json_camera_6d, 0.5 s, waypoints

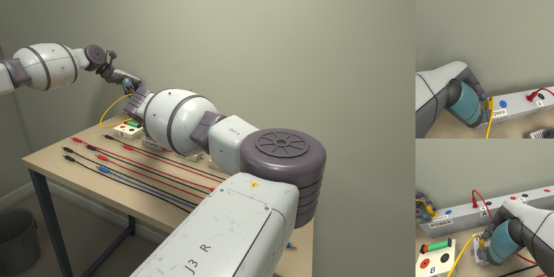R -207 -25 894, -49 47 74, 77 -18 62, 9, tips 22 37 153, 23 79 155, 9 54 93. L -292 -152 1021, 43 90 11, -38 28 -88, 9, tips 21 -37 153, 23 -80 154, 9 -53 88. Base. Camera 483, 11 -87 -48
{"right": {"position": [-0.207, -0.025, 0.894], "rotation": [-0.416, -0.867, 0.272, 0.768, -0.176, 0.616], "gripper": 0.009, "thumb": [0.022, 0.037, 0.153], "index": [0.023, 0.079, 0.155], "middle": [0.009, 0.054, 0.093]}, "left": {"position": [-0.292, -0.152, 1.021], "rotation": [0.821, -0.337, -0.462, -0.379, 0.284, -0.881], "gripper": 0.009, "thumb": [0.021, -0.037, 0.153], "index": [0.023, -0.080, 0.154], "middle": [0.009, -0.053, 0.088]}, "base": [0.000, 0.000, 0.000]}

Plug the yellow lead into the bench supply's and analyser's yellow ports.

{"right": {"position": [-0.179, -0.051, 0.852], "rotation": [-0.416, -0.868, 0.272, 0.768, -0.175, 0.616], "gripper": 0.009, "thumb": [0.022, 0.037, 0.153], "index": [0.023, 0.079, 0.154], "middle": [0.009, 0.054, 0.093]}, "left": {"position": [-0.313, -0.196, 1.016], "rotation": [0.821, -0.337, -0.462, -0.379, 0.284, -0.881], "gripper": 0.009, "thumb": [0.021, -0.037, 0.153], "index": [0.023, -0.079, 0.154], "middle": [0.009, -0.053, 0.092]}, "base": [0.000, 0.000, 0.000]}
